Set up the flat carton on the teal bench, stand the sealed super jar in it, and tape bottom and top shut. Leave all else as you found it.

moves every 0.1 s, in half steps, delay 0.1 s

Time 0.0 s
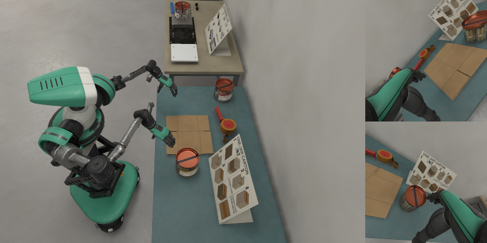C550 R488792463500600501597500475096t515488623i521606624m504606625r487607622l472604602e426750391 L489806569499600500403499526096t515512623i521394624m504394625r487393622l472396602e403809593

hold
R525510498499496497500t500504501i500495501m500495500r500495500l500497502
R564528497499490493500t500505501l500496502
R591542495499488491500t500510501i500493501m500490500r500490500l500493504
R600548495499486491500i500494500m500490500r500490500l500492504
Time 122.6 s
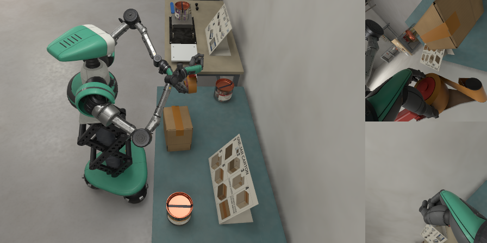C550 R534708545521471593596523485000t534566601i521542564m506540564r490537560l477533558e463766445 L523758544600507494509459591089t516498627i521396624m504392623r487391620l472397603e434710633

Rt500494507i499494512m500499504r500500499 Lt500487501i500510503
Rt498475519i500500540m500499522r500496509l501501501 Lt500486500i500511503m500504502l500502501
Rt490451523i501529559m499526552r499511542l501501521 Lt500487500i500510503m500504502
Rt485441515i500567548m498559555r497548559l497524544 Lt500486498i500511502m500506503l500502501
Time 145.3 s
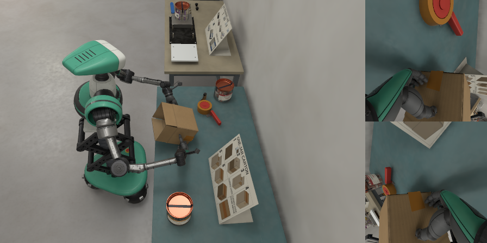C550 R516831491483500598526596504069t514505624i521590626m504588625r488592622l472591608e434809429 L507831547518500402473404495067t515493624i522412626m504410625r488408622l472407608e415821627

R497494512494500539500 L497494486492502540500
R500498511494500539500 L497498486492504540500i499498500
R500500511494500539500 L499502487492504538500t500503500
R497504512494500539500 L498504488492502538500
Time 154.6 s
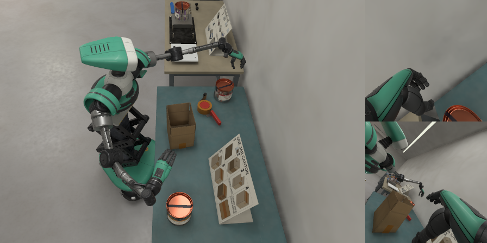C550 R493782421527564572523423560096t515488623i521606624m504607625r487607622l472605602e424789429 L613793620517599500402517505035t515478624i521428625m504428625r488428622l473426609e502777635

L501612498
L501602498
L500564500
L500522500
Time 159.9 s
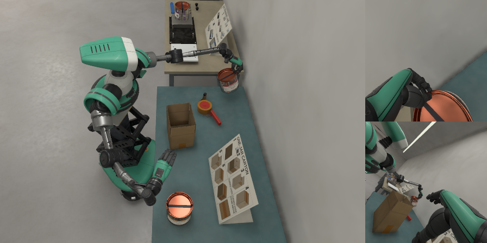C550 R493782421527564572523423560096t515488623i521606624m504607625r487607622l472605602e424789429 L613799618509600499401509505000t515461624i523448626m504445623r488449621l472448609e504776632

Lt505468484m500502500r501502499
L487484484502506501500
L469458456502518501500
L454440435502526501500
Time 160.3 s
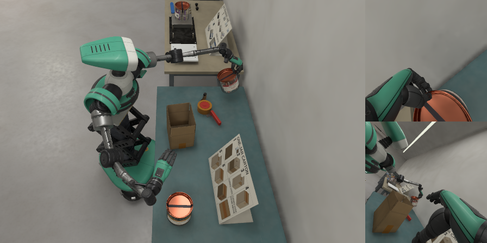C550 R493782421527564572523423560096t515488623i521606624m504607625r487607622l472605602e424789429 L610795614509600500401509511000t515461624i523448626m504444624r488448621l472448609e503776633

L448434428502528501500
L448434428501528503500
L448432428503528503500e505480498
L449432426503530503500
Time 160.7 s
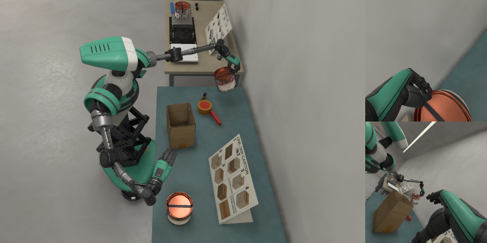C550 R493782421527564572523423560096t515488623i521606624m504607625r487607622l472605602e424789429 L599781599508600500405508531000t515461624i523448626m504444624r488449621l472448609e503774634

L448434428501530503500
L449434426501528503500t505468483i496520490m500503498r500502499
L448434428503528503500
L449438426503530503500
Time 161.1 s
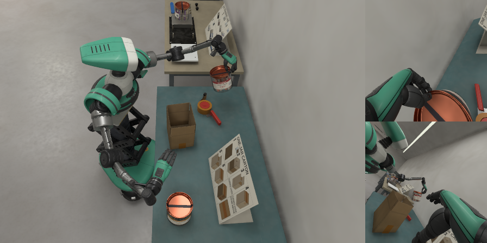C550 R493782421527564572523423560096t515488623i521606624m504607625r487607622l472605602e424789429 L588768583507600500414506551000t515461624i522448626m504444623r488449621l472448609e506770630

L448446423501528503500
L446456423501528503500
L445464420501528503500
L442474417503528503500
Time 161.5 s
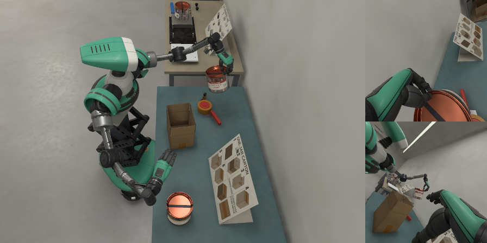C550 R493782421527564572523423560096t515488623i521606624m504607625r487607622l472605602e424789429 L577759567505600499426504568000t515461624i522448626m504444623r488449621l472448609e509767623

L440482416504530502500e510494467
L439490413504530502500e509494469
L439494413501528503500
L439498413501528503500
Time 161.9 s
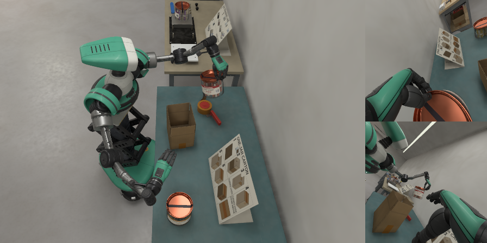C550 R493782421527564572523423560096t515488623i521606624m504607625r487607622l472605602e424789429 L563756546504600500445502583000t515461624i522447626m504444623r488449621l472448609e512766615

L440498411501528503500
L438498411503528503500
L437498412504528502500
L437498412502528501500t506467483m500503499
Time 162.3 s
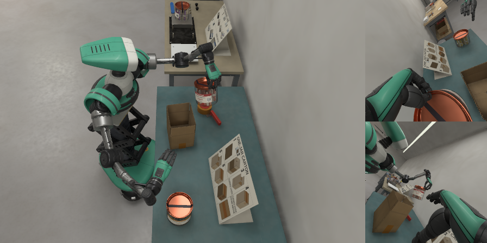C550 R493782421527564572523423560096t515488623i521606624m504607625r487607622l472605602e424789429 L551756529503600501461500592000t515461624i522448626m504444623r488449621l472448609e514766604

L438496411501528503500
L440496411501528503500
L437498412502528501500
L437498412502528501500
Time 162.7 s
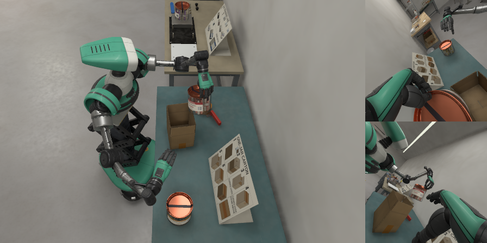C550 R493782421527564572523423560096t515488623i521606624m504607625r487607622l472605602e424789429 L538756510503600502481499598000t515461624i522447626m504444623r488449621l472448609e514764590

L438498411502528501500e490478437
L438498411502530501500e488464447
L439498413502528501500e486452452
L439498413502528501500e479460443
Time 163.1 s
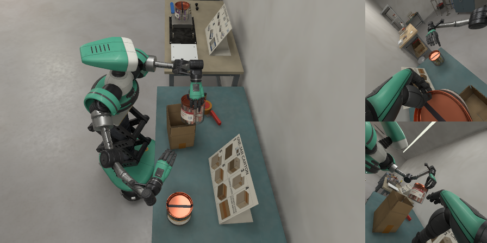C550 R493782421527564572523423560096t515488623i521606624m504607625r487607622l472605602e424789429 L525757491502600503503497600000t515461624i522447626m504444623r488449621l472448609e511757578

L439496413502528501500
L437498412501528503500e464470422
L438498411502528501500e456452431
L440498411502528501500e444444433
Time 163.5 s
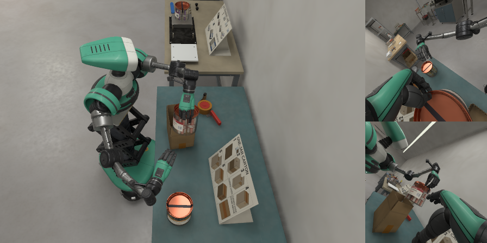C550 R493782421527564572523423560096t515488623i521606624m504607625r487607622l472605602e424789429 L512757471502600504524495597000t515461624i522447626m504444623r488449621l472448609e503749562

Re498500499 L439498413502528501500e427442421
L453496432500520500500e431456432
L477496466500510500500e460478467
Re502504501 Lt507467483i497521490r500501500e489494491
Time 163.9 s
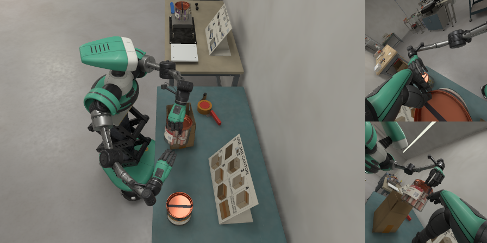C550 R493782421527564572523423560096t515488623i521606624m504607625r487607622l472605602e423787429 L502756457501600505539495592000t515461624i522447626m504444623r488449621l472448609e490740549

hold
hold
hold
L497496501501500498500 B500499503
